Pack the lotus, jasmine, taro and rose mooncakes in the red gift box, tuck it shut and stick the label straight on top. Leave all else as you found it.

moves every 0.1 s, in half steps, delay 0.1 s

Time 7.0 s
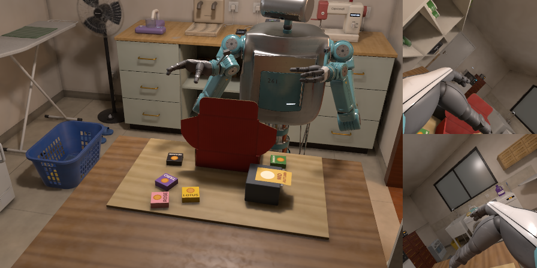C530 R482640598452516414413482545096t515488623i521606624m504606625e504700658 L587634586400496491490513599096t515512623i521394624m504394625e662705630

hold
R500494502e510500500 L500494500e493498504
R500482502e525492500 L500482502e484488510
R500466502e535480501 L501466504e479474516
R501452504498500500500e537466499 L501454504e477462514
R500444502e533458494 L500444502e475454506
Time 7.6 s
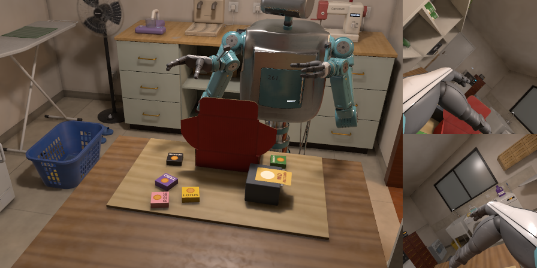C530 R482635598452516414413482545096t515488623i521606624m504606625e509698658 L587629587400496491490513599096t515512623i521394624m504394625e659702632

R500452500e527460499 L500452500e484456508
R500458498e523460502 L500458498e488458511
R500462500e520462505 L500462498e491460515
R500462500e520462505 L500460500e493460514
R500462500e520462505 L500460500e493460512
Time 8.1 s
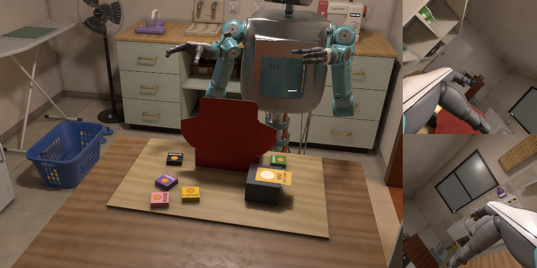C530 R482622598452516414413482545096t515488623i521606624m504606625e516687658 L587616587400496491490513599096t515512623i521394624m504394625e654690634

R500460498e522462505 L500462498e491460513
R500466498502500500500e525464508 L500468498e492464518
R500480498e524472515 L500478498e494472524
Re519490510 L500492498e494488518
R500500498
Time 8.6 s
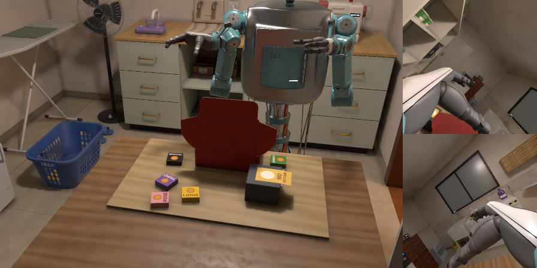C530 R482614598452516414413482545096t515488623i521606624m504606625e522677660 L587608587400496491490513599096t515512623i521394624m504394625e652680639

hold
hold
hold
B500499500
B502494502
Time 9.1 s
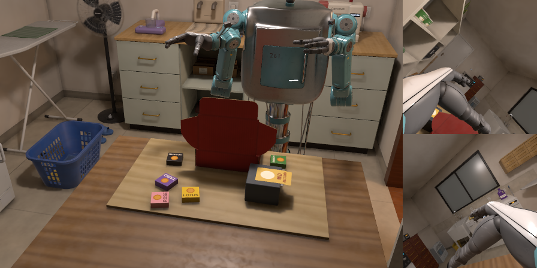C530 R482614598452516414413482545096t515488623i521606624m504606625e523677660 L587608586400496491490513599096t515512623i521394624m504394625e652680639

B505486506
B509478510
B513469512
B515462515
B518455518
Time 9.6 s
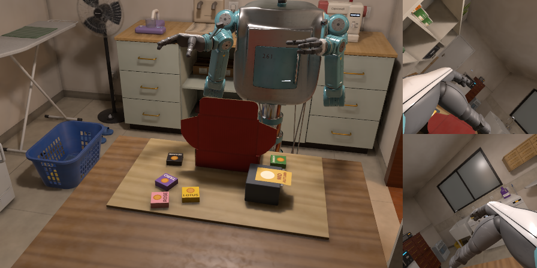C530 R474614592455516412411482542096t515488623i521606624m504606625e514677656 L579608584401496487487513598096t515512623i521394624m504394625e644680639

B520450521
B522445523
B524442524
B525439525
B526438526
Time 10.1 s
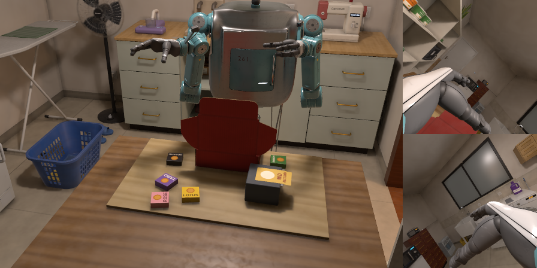C530 R449614572463516408408482534096t515488623i521606624m504606625e482677640 L555608575403496478478513597096t515512623i521394624m504394625e612680635

B526438526
B525439525
B524441524
B523444523
B521449521
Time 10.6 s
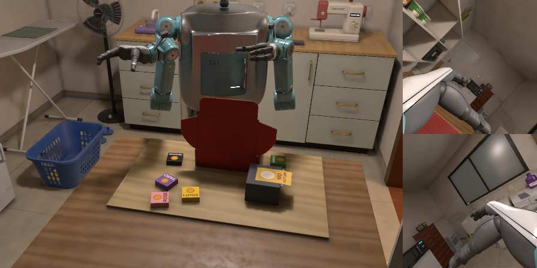C530 R427614550473516405405482525096t515488623i521606624m504606625e453677621 L532608563405496469468513594096t515512623i521394624m504394625e583680629

B518454519
B515460516
L502500501 B513468513
B510475510
B507483507
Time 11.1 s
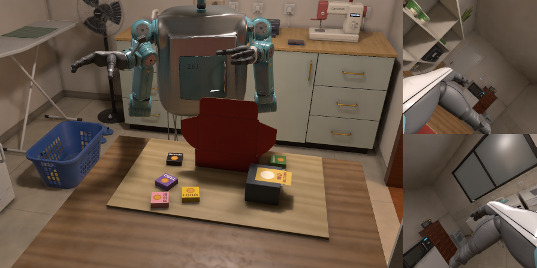C530 R415614537478516404403482519096t515488623i521606624m504606625e438677610 L519608555407497463463513592096t515512623i521394624m504394625e568680625

B503492504
hold
hold
hold
hold
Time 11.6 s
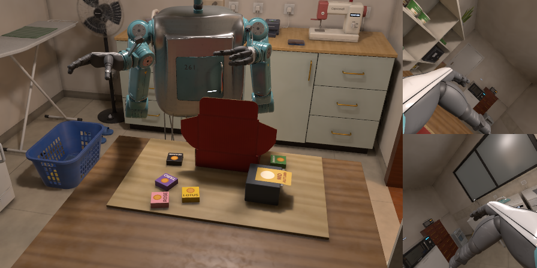C530 R414614535479516404403482518096t515488623i521606624m504606625e435677607 L518608554407496462462513592096t515512623i521394624m504394625e564680623

hold
hold
R502502500
R503514497498496500500t500506501i500494501m500494500e478506512
R506530492497492503500t500511501i500489501m500488500e453514526
R509556487493486506500t500508501i500491501m500488500e439524552
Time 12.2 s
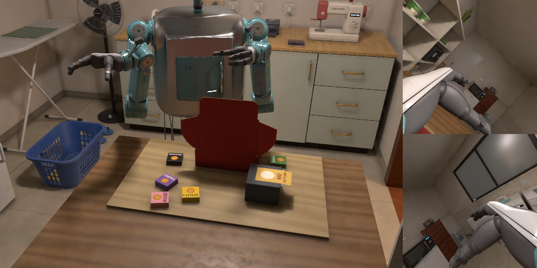C530 R414615534480516403403482517096t515489623i521604625m504605625e433678608 L517608554407496463462513592096t515512623i521394624m504394625e564680623

R514580480489480507500t500506500m500495500e443534578
R517594477487476507500t500501500e451534593
R517600477487474507500t500509501i500494501m500498500e453524592
R515602476489470507500t500502500i500499500e451514584
R512604474491468506500t500504500i500499500m500498500
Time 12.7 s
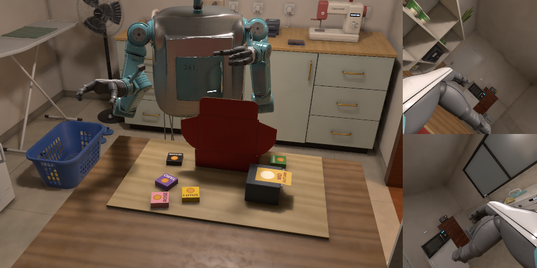C530 R418636529497506400403477502079t515500625i521594626m504595625e418685627 L517608554407496463462513592096t515512623i521394624m504394625e564680623

R508600475491466506500t500512500i500494500m500495500
R507596478493464506500t499500500i500501500m500499500
R503590479497464505500t500496500i500501500
R501582479501462504500i500503499m500502500
R501572479505462503500
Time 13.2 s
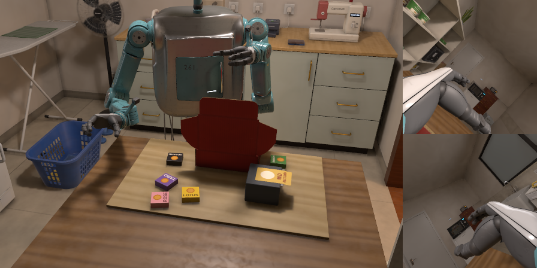C530 R422665522531500405409470470073t515504625i521592626m504591625e405684642 L517608554407496463462513592096t515512623i521394624m504394625e564680623

R499564480507464502500
R499554480511466501500
R501546481515466500500e456470480
R502538483517468502500e451464475
R502532483519468501500
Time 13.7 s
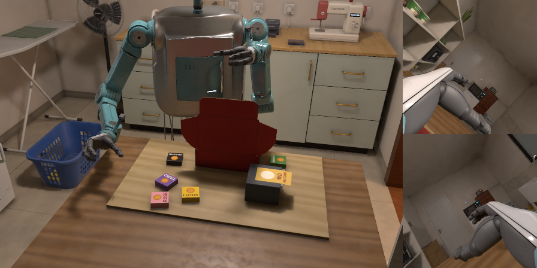C530 R423680518561509421425472440076t515501625i521592625m504592625e395677638 L517608554407496463462513592096t515512623i521394624m504394625e564680624

R506526484521470503500
R509522485524472504500
R512520489526474506500
R516516490527476508500e490482476
R528512495527478510500e526522489
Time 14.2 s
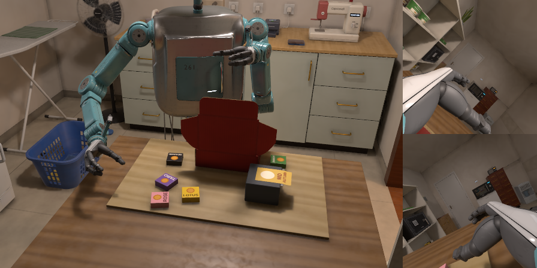C530 R426688515578527443445485418076t515501625i521592625m504592625e386667630 L517608554407496462462513592096t515512623i521394624m504394625e564680624

R537510501530482513500e537532493
R548514511532492519500
R561512520528500522500
R569510530525506525500
R577510536523512527500
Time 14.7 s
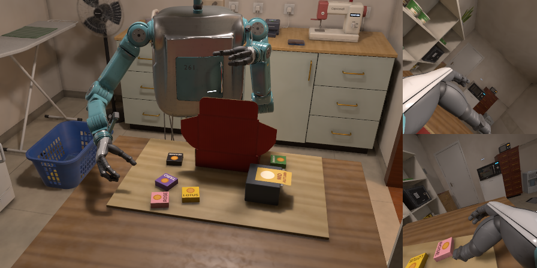C530 R438691517578548460455500411076t515501625i521592625m504592625e395675629 L517608554407496463462513592096t515512623i521394624m504394625e564680623

R582512541519514528500
R582512541516516529500
R573512537513516526500
R560510532509514520500
R539508523505508513500
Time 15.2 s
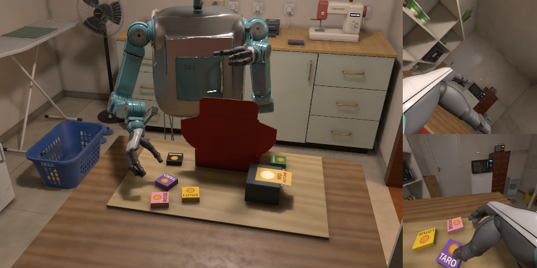C530 R458695528558572461443502418076t515501625i521592625m504592625e415685630 L517608554407496463462513592096t515512623i521394624m504394625e564680623

R522504513502504508500
R510502506501502504500e503500497
hold
hold
R505516497
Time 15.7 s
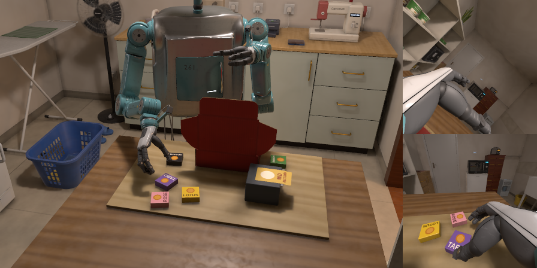C530 R464696532551576460439500421076t515501625i521592625m504592625e421687631 L517608554407496463462513592096t515512623i521394624m504394625e564680623

R512530491
R517544487
R517550487500502500500t500501500i500496500m500497500
R514546490t500506500i500491500m500492500
R511532493t500510500i500487500m500488500
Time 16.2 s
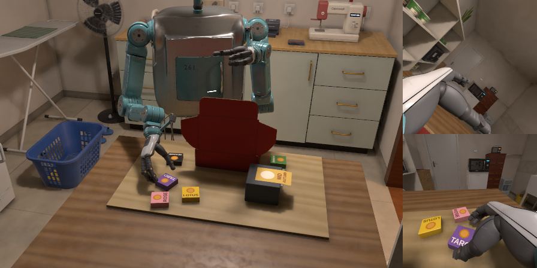C530 R467705529551577461439500421075t515502625i521592625m504592625e424688631 L517608554407496462462513592096t515512623i521394624m504394625e564680623

R505516497t500510500i500487500m500488500
Rt500509500i500495500m500489500
R500502500t500498500i500502500m500495500
Rt500501500i500499500m500501500
Rt500506499i500495499m500500499
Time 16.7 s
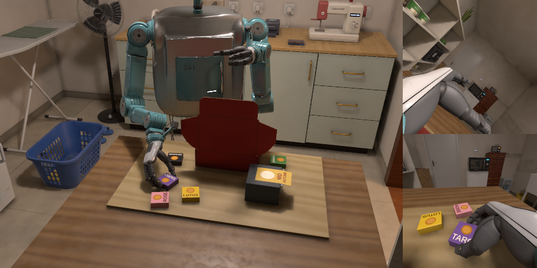C530 R468709528551576460438500421056t516509625i521580625m504580626e426688631 L517608554407496463462513592096t515512623i521394624m504394625e564680623

Rt500511499i500492499m500498499
R500500500
Rt500511499i500492499m500495499
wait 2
R497488505 L510508498501502496500t500495501i500505501m500506500e533496500
R491474513502498500500 L523516492502504491500t500489501i500511501m500511500e569488503
R485458531508496498500 L546532484504506484500t500492501i500509501m500512500e591484510
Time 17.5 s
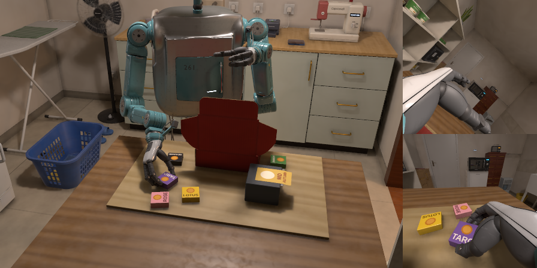C530 R468708529551576460438500421054t515510624i521578625m504579625e426688632 L519609554407499463464513592096t515509624i521398625m504397625e566680623

R480448552513492495500 L563546478507510480500t500494500m500505500
R486456576519490493500e458496521 L572556476508512475500t500499500
R496466590521488495500e464496528 L575560477508512473500t500491501i500506501m500502500
R512476596520490497500e481500532 L575564479506512474500t500498500i500501500
R529482598516492500500e500506533 L574566482506512474500t500495500i500501500m500502500
